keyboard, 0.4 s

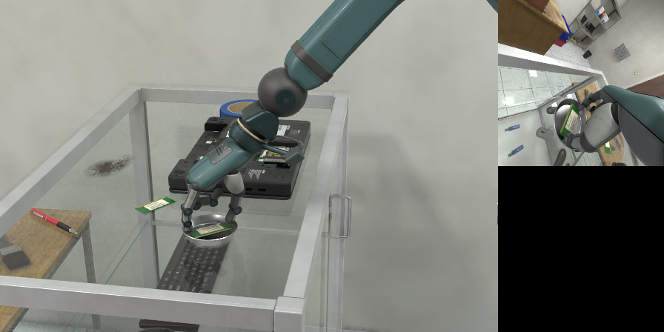R -71 552 1074, -6 98 17, -95 0 -32, 28, tips 18 18 124, 22 88 126, 5 35 76. Camera 584, -1 39 92, 100 2 0

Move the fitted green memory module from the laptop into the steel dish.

> r8 z17 thumb 7 -1 0 index -1 1 -2
